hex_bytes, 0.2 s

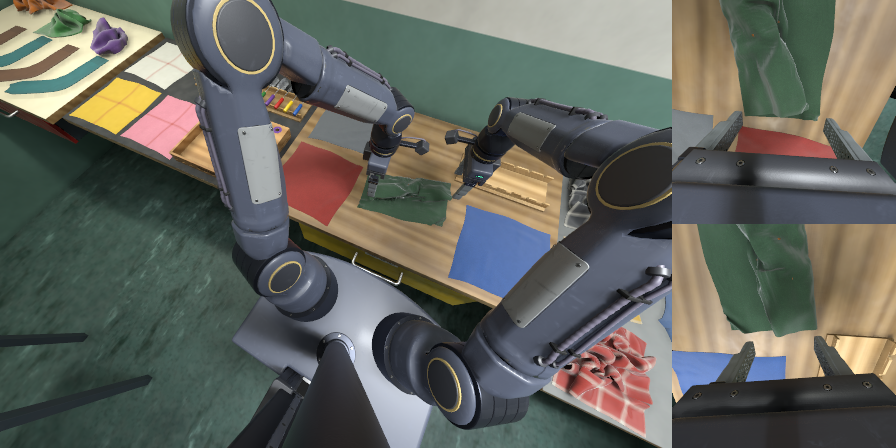R 350 551 370, 0 100 0, 28 0 96, 76. L 118 553 393, 3 100 1, -33 2 -94, 105. Base. Head 30 66. Camera 1463, 0 92 40, 100 0 0

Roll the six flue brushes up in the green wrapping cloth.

8008008008008008004FB7D581680E866891919690800800800800800
